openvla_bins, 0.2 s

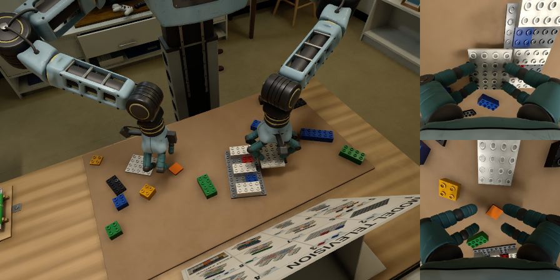R -131 61 784, 6 66 75, 15 -75 65, 35, tips 19 -25 110, 19 26 110, -19 26 110, -19 -26 110. L 169 39 781, 6 66 75, -100 8 0, 42, tips 19 29 113, 19 -29 114, -19 -29 114, -19 29 113. Base. Camera 682, -5 -66 -75

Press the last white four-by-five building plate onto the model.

100 124 138 128 133 134 80 128 128 128 128 128 128 128 128 128 128 128 128 100 124 134 129 124 125 61 128 128 128 128 128 128 128 128 128 128 128 128 128 128 128
